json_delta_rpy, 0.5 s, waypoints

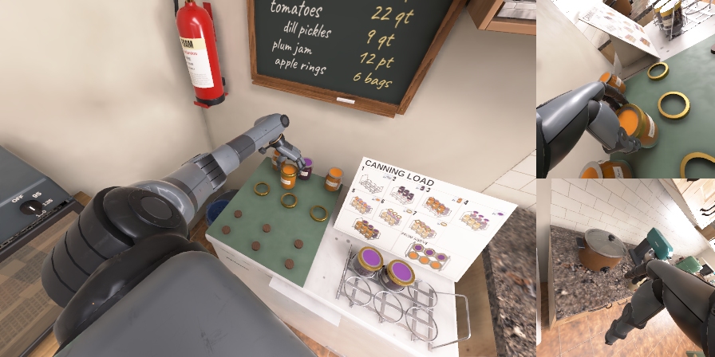R 427 -501 443, 2 -1 -100, 82 -57 2, 96, tips 17 -13 122, 29 106 123, 6 107 125, -18 107 121. L 631 374 110, 0 1 -100, -49 87 1, 65, tips 17 -6 123, 27 -87 125, 6 -88 124, -14 -43 56. Base. Camera 107 49 741, 51 43 -75, 65 -76 0

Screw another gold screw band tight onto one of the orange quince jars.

{"right": {"position": {"x": 1.9, "y": 1.0, "z": -0.3}, "rotation": {"roll": 0.0, "pitch": 0.1, "yaw": 0.0}}, "left": {"position": {"x": -1.1, "y": 1.0, "z": 8.6}, "rotation": {"roll": 0.6, "pitch": 0.4, "yaw": 21.0}, "grip": 0.52, "thumb": {"thumb_x": 2.9, "thumb_y": -35.0, "thumb_z": -5.6}, "index": {"index_x": -1.0, "index_y": 16.6, "index_z": -1.0}, "middle": {"middle_x": 0.0, "middle_y": 16.8, "middle_z": -2.6}, "ring": {"ring_x": 0.0, "ring_y": 0.0, "ring_z": -0.1}}}
